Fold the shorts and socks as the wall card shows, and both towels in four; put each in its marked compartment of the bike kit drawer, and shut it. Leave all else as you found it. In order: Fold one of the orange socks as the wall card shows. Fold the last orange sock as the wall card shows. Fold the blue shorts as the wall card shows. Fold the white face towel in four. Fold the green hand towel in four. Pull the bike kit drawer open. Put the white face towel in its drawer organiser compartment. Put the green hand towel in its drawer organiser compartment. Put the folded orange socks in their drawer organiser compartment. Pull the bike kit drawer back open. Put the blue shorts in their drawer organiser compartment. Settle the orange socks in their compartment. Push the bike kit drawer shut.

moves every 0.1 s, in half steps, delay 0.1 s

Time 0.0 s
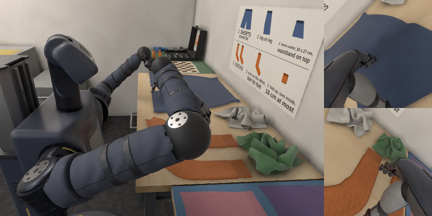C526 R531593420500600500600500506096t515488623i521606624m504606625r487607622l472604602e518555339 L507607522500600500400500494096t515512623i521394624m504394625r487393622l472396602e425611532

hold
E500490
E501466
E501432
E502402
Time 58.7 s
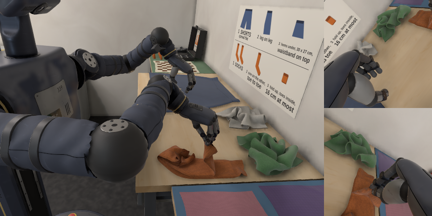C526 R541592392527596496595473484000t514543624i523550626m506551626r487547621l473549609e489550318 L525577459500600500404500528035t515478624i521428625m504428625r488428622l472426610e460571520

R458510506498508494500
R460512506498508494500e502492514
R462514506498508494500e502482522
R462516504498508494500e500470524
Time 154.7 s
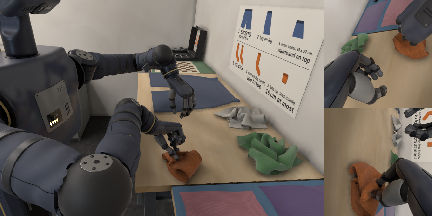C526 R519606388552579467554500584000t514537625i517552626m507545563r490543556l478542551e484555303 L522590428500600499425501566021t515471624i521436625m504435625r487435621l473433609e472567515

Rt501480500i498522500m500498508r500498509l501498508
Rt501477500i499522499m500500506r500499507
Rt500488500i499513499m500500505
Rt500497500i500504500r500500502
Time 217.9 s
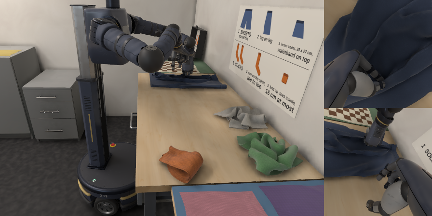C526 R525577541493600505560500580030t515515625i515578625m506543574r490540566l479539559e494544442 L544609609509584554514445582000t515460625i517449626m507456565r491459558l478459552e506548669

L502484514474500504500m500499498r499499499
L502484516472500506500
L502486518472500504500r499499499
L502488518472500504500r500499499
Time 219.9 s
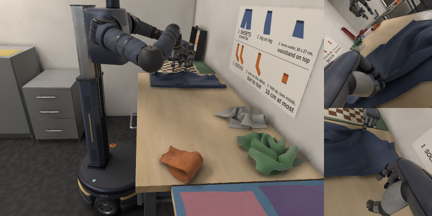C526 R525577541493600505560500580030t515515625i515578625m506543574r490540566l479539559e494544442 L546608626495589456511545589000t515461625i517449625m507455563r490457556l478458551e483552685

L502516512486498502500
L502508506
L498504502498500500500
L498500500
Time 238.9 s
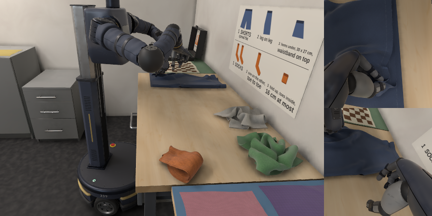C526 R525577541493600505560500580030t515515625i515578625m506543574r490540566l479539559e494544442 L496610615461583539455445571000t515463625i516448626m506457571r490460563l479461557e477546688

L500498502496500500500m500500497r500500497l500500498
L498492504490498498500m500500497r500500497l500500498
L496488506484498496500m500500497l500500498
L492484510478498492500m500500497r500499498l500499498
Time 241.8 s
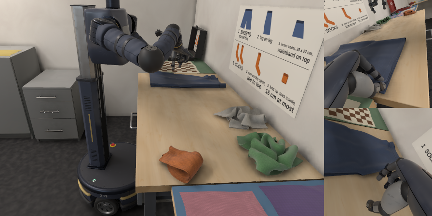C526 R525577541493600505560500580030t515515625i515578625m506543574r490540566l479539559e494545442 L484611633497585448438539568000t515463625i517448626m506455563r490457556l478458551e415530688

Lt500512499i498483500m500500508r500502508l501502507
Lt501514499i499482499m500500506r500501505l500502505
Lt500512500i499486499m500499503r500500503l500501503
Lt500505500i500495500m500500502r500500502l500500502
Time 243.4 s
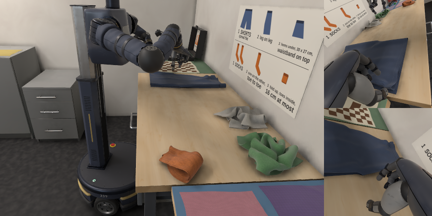C526 R525577541493600505560500580030t515515625i515578625m506543574r490540566l479539559e494545442 L483596639499593462439529573018t515477624i515430626m507457574r490460566l478461559e406517682

hold
R500498500 L500498500
R500488500e500488500 L500488500e502486500
R500472500e498472498 L500472500e500470500
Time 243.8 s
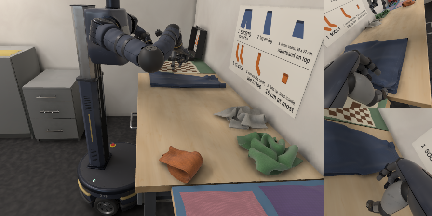C526 R525577541493600505560500580030t515515625i515578625m506543574r490540566l479539559e495544442 L483596639499592462439529573018t515477624i515430626m507457574r490460566l478461559e406517682

R500458500e498458498 L498458500e500458500
R498452500e500452500 L498450500e498452498
R498450500e500454500 L500450500e498454498
R500458500e500458500 L500458500e502456500
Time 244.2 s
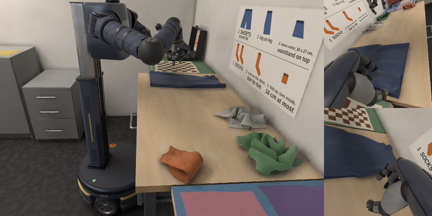C526 R525569541493600505560500580030t515515625i515578625m506543574r490540566l479539559e495536442 L483587639499592462439529573018t515477624i515430626m507457574r490460566l478461559e406509682

R500472500e498466498 L500472500e504466504
Le500486502
R500498500
hold
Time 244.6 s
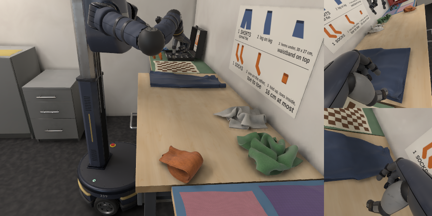C526 R525562541493600505560500580030t515515625i515578625m506543574r490540566l479539559e494529442 L483581639499592462439529573018t515477624i515430626m507457574r490460566l478461559e406502682

hold
L500498500
R504500502t500495500i500505500 L504496498t500505500i500495500
R522504510500498498500 L520490496504498500500t500513500i500487500
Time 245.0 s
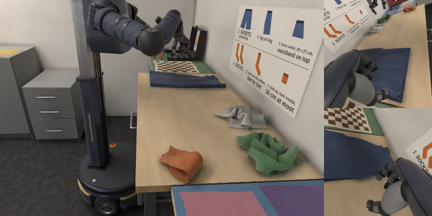C526 R525562541493600505560500580030t515515625i515578625m506543574r490540566l479539559e494530442 L483581639499592462439529573018t515477624i515430626m507457574r490460566l478461559e406502682

R544510520498496496500 L542484492508498500500
R568516530496496494500 L566476488512496500500
R586522537494494492500 L582472485514494500500
R588524539494494492500 L588474483516494500500
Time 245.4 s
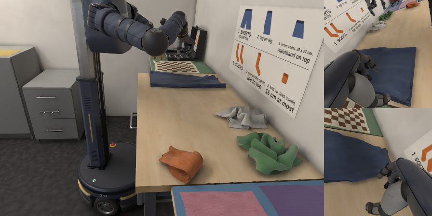C526 R534564545496600503558500582037t515511625i515583625m506543574r490540566l479539559e499531448 L492578638499594467437525574037t515489624i515417626m507457574r490460566l478461559e412501685

R584524539496494490500 L590478481516494498500
R578526535496494490500 L588482479514494498500
R574528534496494490500e528500552 L588486479514494498500
R570528532496494490500 L590494479512494500500
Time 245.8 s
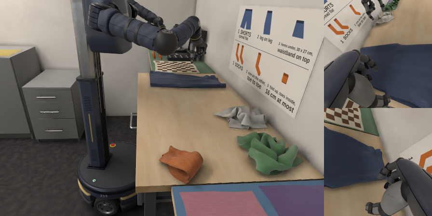C526 R552570553501600499553500584038t515511625i515583625m506543574r490540566l479539559e508533460 L511573634501598478434517574038t515490624i515417626m507457574r490460566l478461559e430499691

R566528530496496492500 L592498479510494500500
R562530530498496492500 L592502479508494500500
R560532530498496492500 L590504479508494500500
R558534528496498492500 L590508479508494500500
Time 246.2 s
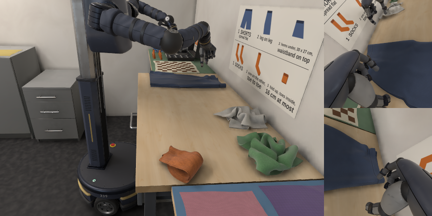C526 R567576560507600496550500587038t515511625i515583625m506543574r490540566l479539559e513533472 L531573630501599486432511572038t515490624i515417626m507457574r490460566l478461559e450507695

R556534528498498492500 L590510477508494500500
R554534526498496494500 L592512477508494500500
R552536524498496494500 L592516477508496500500
R548536524498496492500 L592520475508496500500
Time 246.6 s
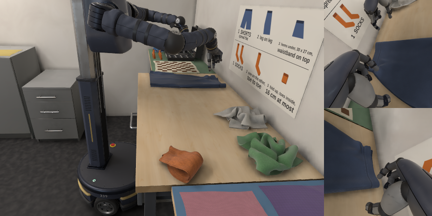C526 R582585567512599494548500588038t515511625i515583625m506543574r490540566l479539559e516537488 L554575625500600492428506569038t515490624i515417626m507457574r490460566l478461559e475527690

R544538522496496492500 L590522475508494500500
R538536518496496492500 L584524475508494500500
R530532516498498494500 L572526480508496498500
R522524512498498496500e500498536 L556522484506498498500
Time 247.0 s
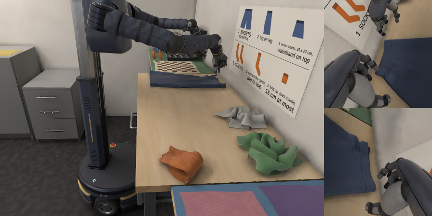C526 R590592571516598492545500589038t515511625i515583625m506543574r490540566l479539559e517539497 L571580620499600497426502567038t515490624i515417626m507457574r490460566l478461559e488536682

R514516508500498496500e502494522 L538516488
R506506502 L518506494502500498500
hold
hold
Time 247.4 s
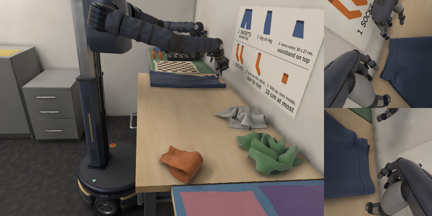C526 R594596572518598491544500590038t515511625i515583625m506543574r490540566l479539559e517538503 L580584617500600500425500566038t515490624i515417626m507457574r490460566l478461559e496539676

hold
R502502502502498496500
R504504502506494490500
R506510502512488486500 L500500500
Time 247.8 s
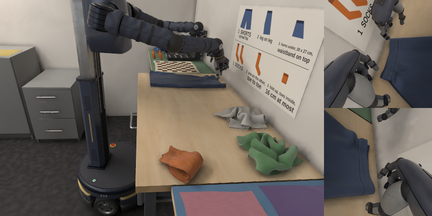C526 R594596572520598492543499590038t515511625i515583625m506543574r490540566l479539559e517539502 L580583617500600500425500566038t515490624i515417626m507457574r490460566l478461559e495539676

R508516500516484484500
R506524502516482482500
R506528502516482480500
R506532502516484480500
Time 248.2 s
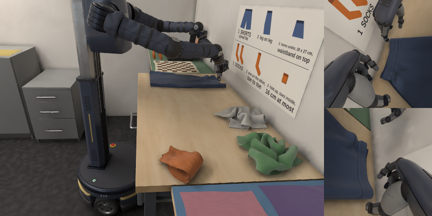C526 R596599573531595505532485593038t515511625i515583625m506543574r490540566l479539559e514545499 L580583617500600500425500566038t515490624i515417626m507457574r490460566l478461559e495539676

R506534502514486482500
R504536504508490490500e488526520
R504536504e496508526
R504530504e498502526
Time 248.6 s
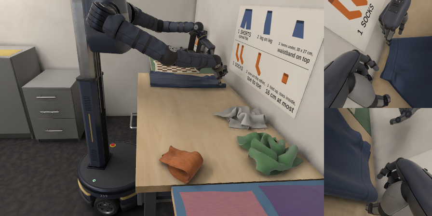C526 R598607574541589517520473594038t515511625i515583625m506543574r490540566l479539559e511554500 L580583617500600500425500566038t515490624i515417626m507457574r490460566l478461559e495539676

R504524504e498500524
R502512502e498500512
Re498498502
hold
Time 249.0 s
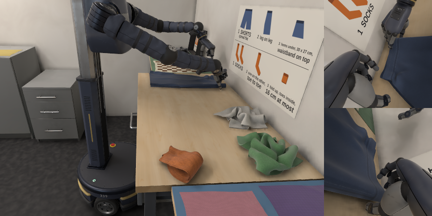C526 R598612575541589517520473594038t515511625i515583625m506543574r490540566l479539559e511554505 L580583618500600500425500566038t515490624i515417626m507457574r490460566l478461559e495539676

hold
R498502500t500505500i499495500
R498504500t500506500 L500500500
R498504498i500495500e502498496
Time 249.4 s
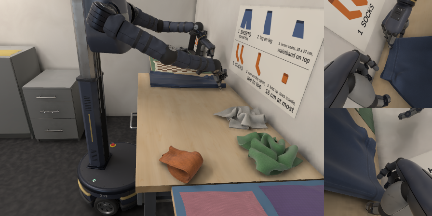C526 R598612575541589517520473594033t514514624i515579625m506543574r490540566l479539559e511554505 L580583618500600500425500566038t515490624i515417626m507457574r490460566l478461559e495539676

R498504498t501504500i501495500e502496496
R500504498t501504500i500495500e502496498
R500506500i500496500e500498500
Rt502504500i500496500e498498500
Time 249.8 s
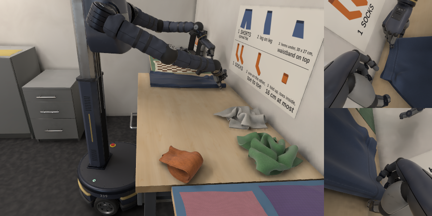C526 R598612575541589517520473594027t514517624i515574625m506543574r490540566l479539559e511553504 L580583617500600500425500566038t515490624i515417626m507457574r490460566l478461559e495539676

R498508500t502504500i500496500
R498508500502500500500t502505500i500496500
R498508500i500496500
R498510502t503504500i500496500
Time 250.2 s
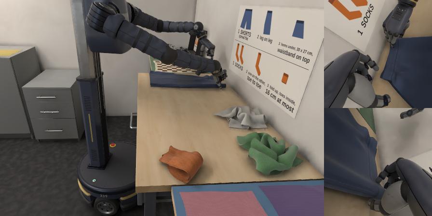C526 R598613575542589517520473594021t513521624i515571625m506543574r490540566l479539559e511553504 L580583617500600500425501566038t515490624i515417626m507457574r490460566l478461559e495539676

Rt503504500i500496500
Rt503504500i500496500
Rt503504500i500496500
R498508502t503504500i500496500
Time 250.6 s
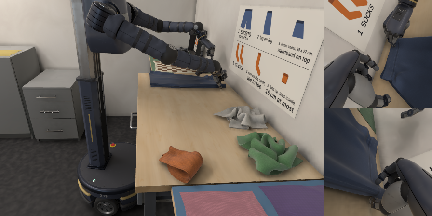C526 R598613575542589517520473594016t512524624i515566625m506543574r490540566l479539559e511553504 L580583617500600500425501566038t515490624i515417626m507457574r490460566l478461559e495539676

Ri500495500
Rt503504501i500495500
Ri500495500
Rt503504501i500494500
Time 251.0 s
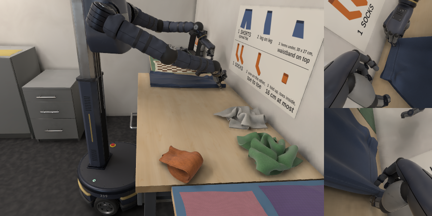C526 R598613575542589517520473594010t512527624i516562626m506543574r490540566l479539559e511553504 L580583617500600500425500566038t515490624i515417626m507457574r490460566l478461559e495539676

Rt503506500i500494500
Rt503507500i501493500
Rt503507500i501493500
Rt503506500i501492499
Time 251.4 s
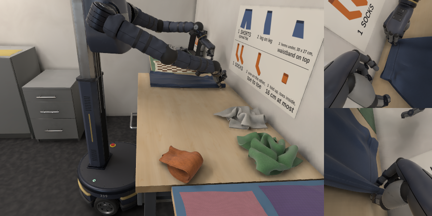C526 R598613575542589517520473594003t512532625i516556627m506543574r490540566l479539559e511553504 L580583617500600500425500566038t515490624i515417626m507457574r490460566l478461559e495539676

Rt502507500i501491498
Rt503508499i501496499
Rt503509497i502490497
R500506500t504521492i504479491m500500498r500500498l500500498
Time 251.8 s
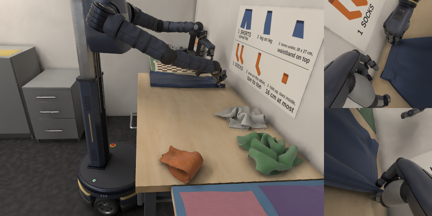C526 R598613575542589517520472594000t513535625i517554626m506543574r490540566l479539559e511553504 L580583617500600500425501566038t515490624i515417626m507457574r490460566l478461559e495539676

Rt506531486i506469484m500500497r500500497l501500497
Rt506533485i507467482m500500497
Rt506532486i507468483m500500497r500500497l501501497 L502500498
R500502496m500500497r500500497
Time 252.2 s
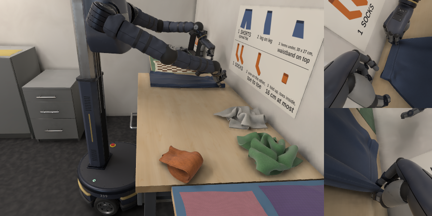C526 R598613575542589518520472594000t512536624i516552626m506544571r490540563l479539557e511553504 L580583618500600500425501566038t515490624i515417626m507457574r490460566l478461559e495539676

R498490498m500500497l500500498
R496472500500500500500m500500497r500501497l500500498e510482470 L500500500
R494452500502500498500t506531486m500500497l500500498e514470458
R490440500504498498500t505523491i505476489m500500497r500501497l500501498
